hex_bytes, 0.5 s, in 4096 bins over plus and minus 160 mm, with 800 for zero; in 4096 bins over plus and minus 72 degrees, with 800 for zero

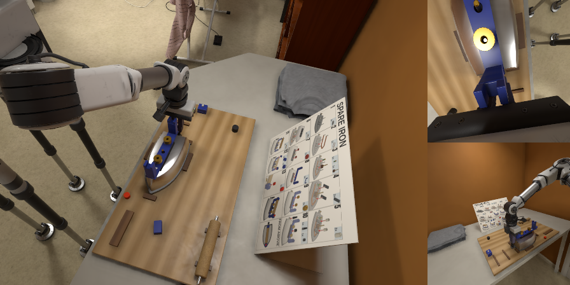R -73 671 556, 0 100 0, -96 0 27, 12. Base. Camera 752, 6 80 60, 100 -7 0

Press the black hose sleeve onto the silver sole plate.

8097F4878800800800FFF800800800
